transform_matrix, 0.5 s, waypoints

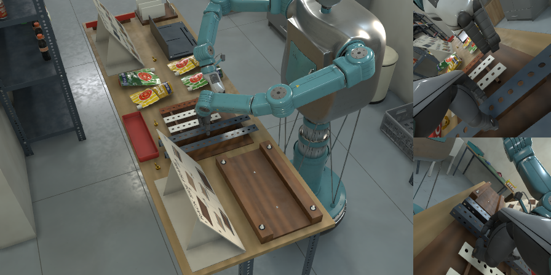R 448 -99 948, 0 3 -100, 0 100 3, 5, tips 18 33 107, 18 62 108, 6 44 74. L 539 -40 895, 0 11 -99, -1 99 11, 33, tips 13 -3 125, 19 -51 124, 7 -51 124. Base. Camera 997 1253 2178, -24 -67 -70, -93 37 -3
right matrix: -1.000 -0.004 -0.001 0.448 -0.004 1.000 0.028 -0.099 0.001 0.028 -1.000 0.948; gripper: 0.005; thumb: 0.018 0.033 0.107; index: 0.018 0.062 0.108; middle: 0.006 0.044 0.074
left matrix: -1.000 -0.011 -0.003 0.539 -0.011 0.994 0.107 -0.040 0.001 0.107 -0.994 0.895; gripper: 0.033; thumb: 0.013 -0.003 0.125; index: 0.019 -0.051 0.124; middle: 0.007 -0.051 0.124
base: 0.000 0.000 0.000

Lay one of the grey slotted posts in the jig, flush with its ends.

right thumb: 0.018 0.032 0.106; index: 0.019 0.061 0.108
left matrix: -1.000 -0.011 -0.003 0.539 -0.011 0.994 0.109 -0.040 0.001 0.109 -0.994 0.910; gripper: 0.018; thumb: 0.013 -0.023 0.125; index: 0.019 -0.040 0.119; middle: 0.005 -0.041 0.118
